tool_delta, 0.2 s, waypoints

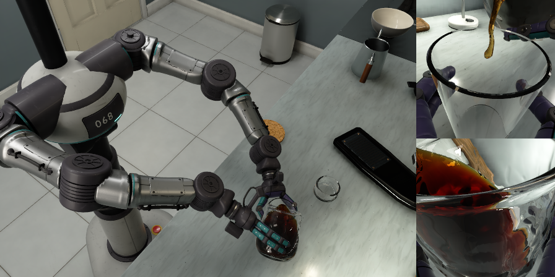R 142 647 291, 84 33 -42, -3 -76 -65, 72, tips 0 -43 96, 8 40 97, -8 41 97. L 162 709 362, 11 24 -96, -99 0 -12, 50, tips 0 31 95, 8 -30 97, -8 -31 97. Camera 776, 0 76 65, 100 -1 0

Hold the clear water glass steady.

R502501499499499496485t500541495i500466496m500466496 L500500500500500500485t500465488i500532491m500532491
